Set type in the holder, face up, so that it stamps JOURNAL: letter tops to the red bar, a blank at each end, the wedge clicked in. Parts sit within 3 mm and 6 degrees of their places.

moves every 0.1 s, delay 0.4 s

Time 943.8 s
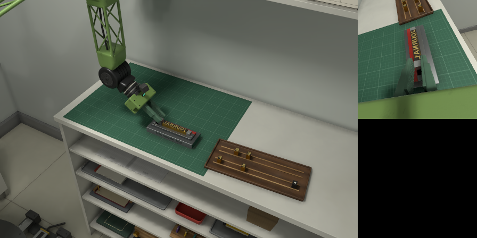C540 R490718501572558461452500412016e431566518

R500501500
hold
hold
R500501500500500500510
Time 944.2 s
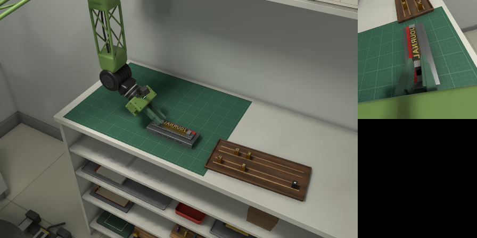C540 R491720500572558461452500412016e432569518

R500501500500500500508
hold
hold
R500497500500500500504
R501488499
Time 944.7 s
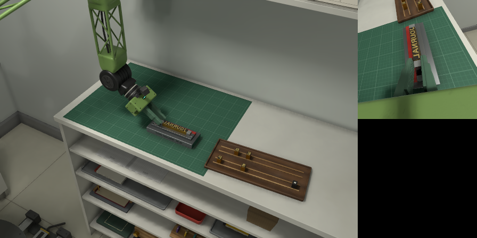C540 R491720500572558461452500412020e432569518

R504478497500500500505
R516479490
R531486482500499500500
R541495476
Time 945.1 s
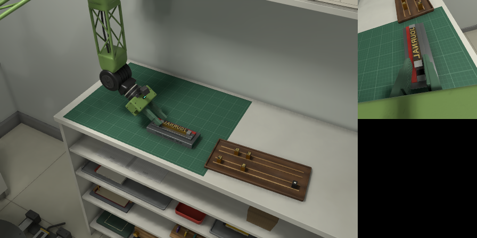C540 R491719500572558461452500412027e432569518

R544498473500499500500
R545500473
R546501472500499500500
R546501472500498499500
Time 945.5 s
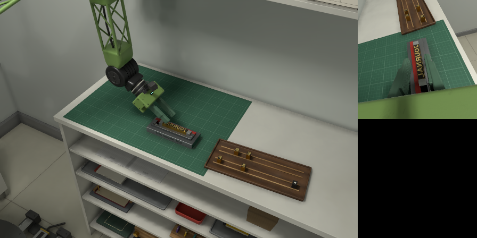C540 R500712494572558461453500412030e432562511

R546500473
R545500473
R545501473500499500500
R546501473500498500500
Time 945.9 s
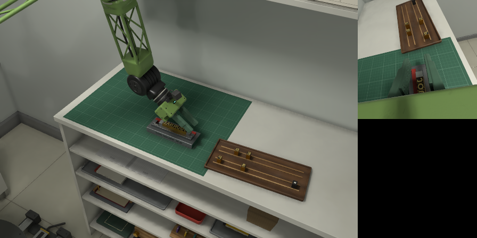C540 R521712482572558462454500411030e439565496

R546500473
R545500473
R545501473500499499500
R546501473500498499500
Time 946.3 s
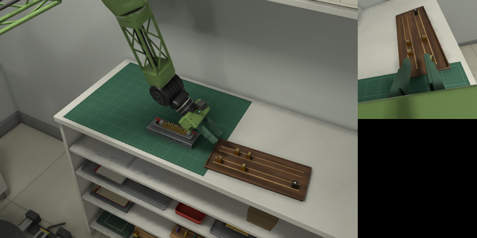C540 R541712470573558463455500411030e446570483

R546501473
R546501473
R545501473500498500500
R545500473
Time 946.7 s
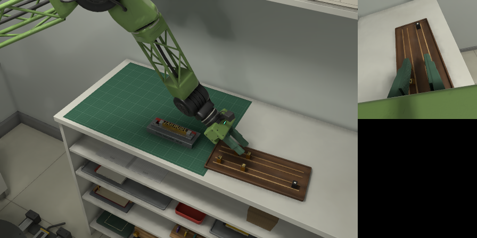C540 R561712458574557464456500410030e452578472

R544501475500499499500
R538505479500499499500
R529510483
R520514489
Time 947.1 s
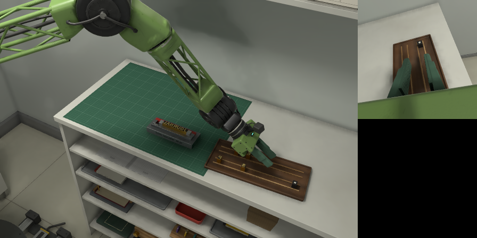C540 R581713445574558465458499409030e457588461

R513516494
R506512497
R502503499
hold
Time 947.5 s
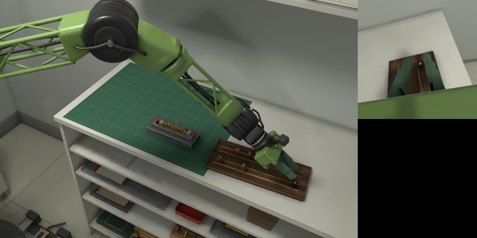C540 R596715436574557466458500409030e462602454

hold
hold
hold
R500506500
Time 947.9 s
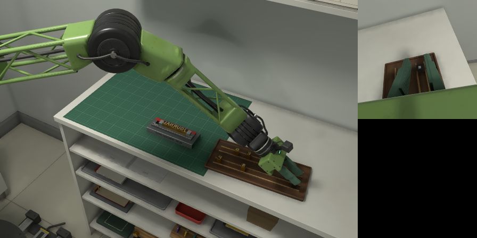C540 R599719435575557466459500409030e463609452

R500511500
R500513500
R500510500
R501506500
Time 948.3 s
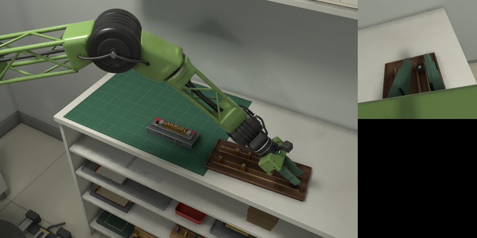C540 R599719435575557466459500409030e463609452

hold
hold
R499500500500500500470
hold
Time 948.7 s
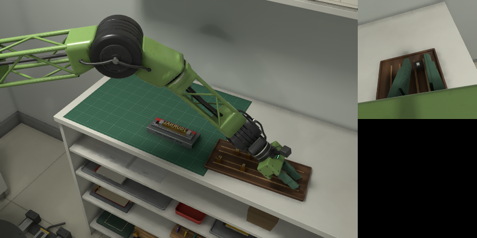C540 R599725435575557466459500409030e464613452

hold
hold
hold
hold
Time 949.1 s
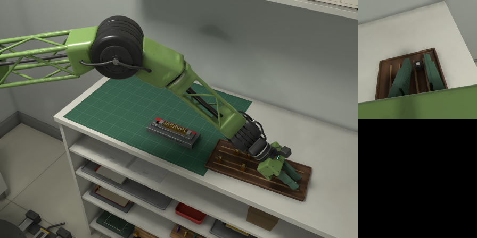C540 R599725435575557466459500409026e464613452

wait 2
R500488500
R499475501
R493464504
R486464508
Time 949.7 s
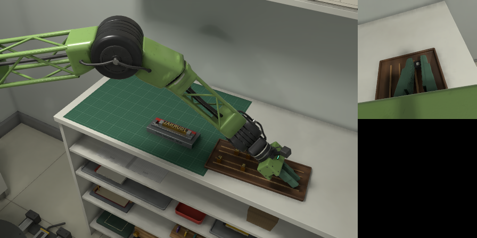C540 R599725435575557466459500409016e464613452

R473474516
R461488523500501500500
R456497527
R454500528500501501500
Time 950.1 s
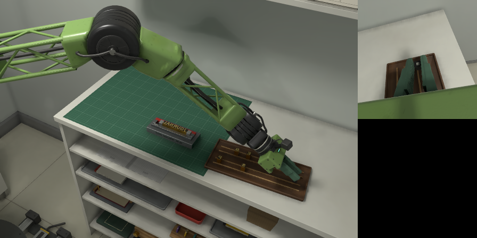C540 R598715435575557466459500409016e462604453

R453500527500502501500
R454500528
R454501528
R454501528500501501500
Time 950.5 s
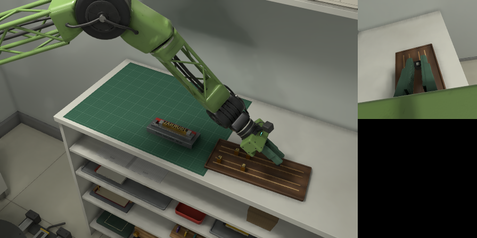C540 R583708445575556466458500409016e457587459

R454501527
R454500528500502500500
R454501528
R454500528
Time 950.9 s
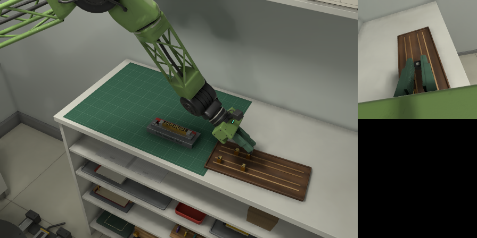C540 R562708457575557465457500410016e451576469

R454501527500501501500
R454501527
R454500528499502501500
R454500528
